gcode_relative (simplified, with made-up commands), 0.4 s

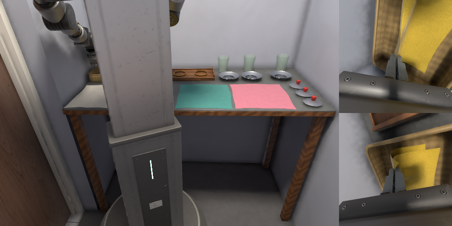R 607 -93 54, 41 -19 -89, -81 37 -45, 2. L 684 75 55, 41 -18 -89, -81 37 -45, 2. Base. Camera -692 89 511, 82 -25 -52, -32 -95 -5

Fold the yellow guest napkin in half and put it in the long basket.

T1 G91 G1 X4.7 Y-1.8 Z-4.6 A0.0 B0.0 C0.0 S0.0
T2 G91 G1 X1.3 Y-3.0 Z-3.7 A-0.1 B0.1 C-0.1 S5.3
